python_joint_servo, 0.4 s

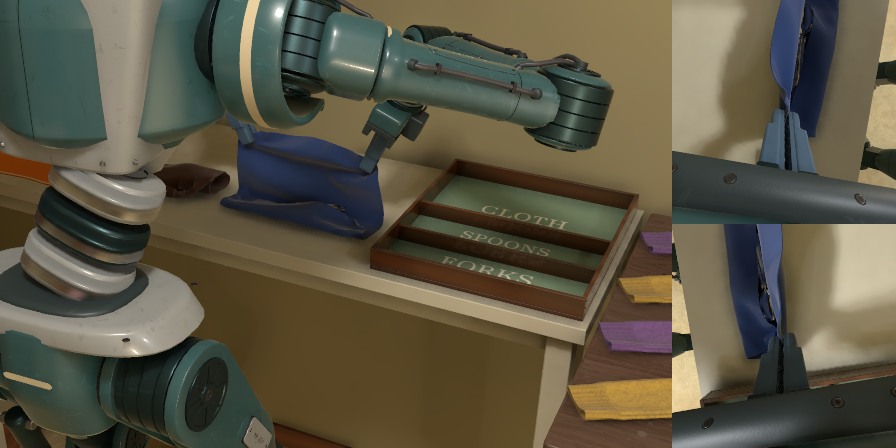R joints 58 62 -72 116 84 -65 -41, 410 -185 102, 9 41 -91, 100 -1 10, 3. L joints 61 33 -72 108 74 -74 -29, 417 20 108, 3 -42 -91, -99 11 -9, 3. Torso joints 377. Base. Camera -886 -650 719, 82 33 -46, 38 -93 1
right.servo_j([1.019, 1.083, -1.255, 2.024, 1.466, -1.135, -0.721])
right.gripper.move(0.003)
left.servo_j([1.058, 0.573, -1.265, 1.878, 1.293, -1.284, -0.503])
left.gripper.move(0.003)
torso.move(0.377)
base.move(0.000, 0.000, 0.000)

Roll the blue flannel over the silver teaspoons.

right.servo_j([1.005, 1.110, -1.286, 2.135, 1.346, -1.136, -0.867])
right.gripper.move(0.005)
left.servo_j([1.068, 0.586, -1.333, 1.987, 1.196, -1.299, -0.639])
left.gripper.move(0.005)
